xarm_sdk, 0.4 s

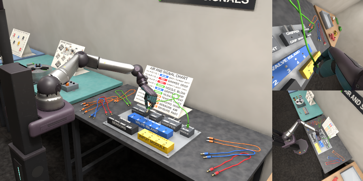R 571 -240 984, -33 -11 -94, 32 -95 -1, 2, tips 14 35 124, 16 59 125, 7 45 62, -10 43 56, -22 42 51. Base. Camera -554 -1161 1726, 68 62 -40, 68 -73 2
arm.set_servo_cartesian([571.5, -240.4, 983.9, -179.7, 20.3, 18.6])
arm.set_gripper_position(17)
arm.move_thumb(14.0, 35.3, 124.2)
arm.move_index(15.6, 59.3, 125.5)
arm.move_middle(6.8, 45.2, 62.0)
arm.move_ring(-9.8, 43.0, 55.6)
arm.move_little(-22.1, 41.9, 50.5)
base.move(0.0, 0.0, 0.0)

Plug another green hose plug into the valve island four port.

arm.set_servo_cartesian([580.5, -241.7, 971.9, -179.8, 1.9, 26.2])
arm.set_gripper_position(4)
arm.move_thumb(15.5, 53.3, 117.7)
arm.move_index(19.1, 39.8, 117.5)
arm.move_middle(6.7, 45.3, 62.0)
arm.move_ring(-9.8, 43.2, 55.5)
arm.move_little(-21.7, 41.9, 50.9)
base.move(0.2, -0.2, 0.0)
